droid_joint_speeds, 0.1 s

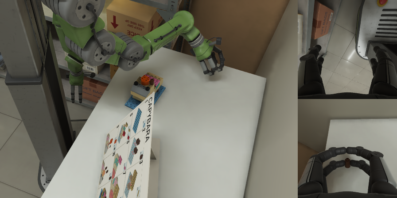R joints -42 12 22 52 112 84 -39, 592 37 857, 66 -30 -69, -41 -91 0, 0, tips 18 -8 130, 18 4 130, -18 13 131, -18 -13 131. L joints -20 -18 -9 34 155 17 -53, -25 262 485, -8 13 -99, -1 -99 -13, 126, tips 18 74 147, 18 -74 147, -18 -74 147, -18 74 147. Torso joints 781. Base. Camera 172 -843 1815, 10 61 -79, 99 -8 6

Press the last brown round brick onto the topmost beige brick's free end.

[-0.28, 0.07, -0.54, -0.19, -1.32, -0.50, 1.34, 1.00, 0.000, 0.000, 0.000, 0.000, 0.000, 0.000, 0.000, 0.000, 0.000, 0.000, 0.000, 0.000, -0.01, 0.00, 0.00, 0.01, 0.01, 0.01, -0.01, 0.00, 0.000, 0.000, 0.000, 0.000, 0.000, 0.000, 0.000, 0.000, 0.000, 0.000, 0.000, 0.000, 0.000, 0.000, 0.000, 0.00]
